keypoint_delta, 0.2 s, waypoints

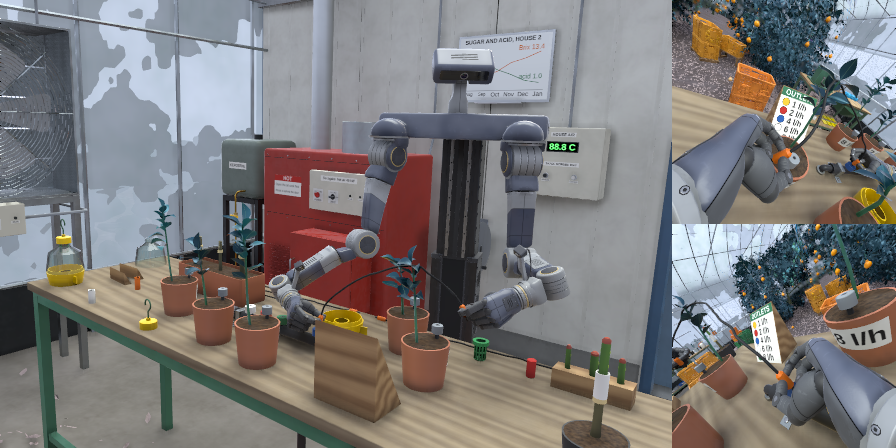R -23 539 1448, 84 32 -44, -42 -14 -90, 1, tips 19 35 106, 18 57 108, 6 45 62, -11 43 56, -22 42 50. L 316 440 1280, -79 44 43, 49 0 87, 0, tips 16 -36 105, 19 -57 108, 6 -45 63, -10 -43 56, -22 -42 50. Base. Camera 624, 0 18 98, 100 -3 0

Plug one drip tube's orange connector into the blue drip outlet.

R497505503502502502497500494t501523485i506477481m500500499r500500500l501500500 L499500500498500496502500503t505478485i506523480m500500500r500499499l500500500 B500500500
